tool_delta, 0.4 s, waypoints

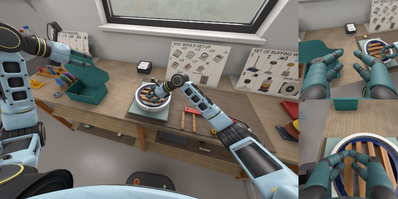R 1 458 414, -66 73 17, 25 0 97, 0, tips 19 -5 128, 19 7 128, -19 15 131, -19 -14 131. L -290 224 428, 35 64 68, 89 0 -46, 24, tips 19 20 131, 19 -20 131, -19 -20 131, -19 20 131. Base. Camera 557, 0 76 65, 100 0 0

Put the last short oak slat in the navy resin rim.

R494500507t500507496i500489493m500482491r500519491 L500500500500500500499t500500500r500500500 B500500500
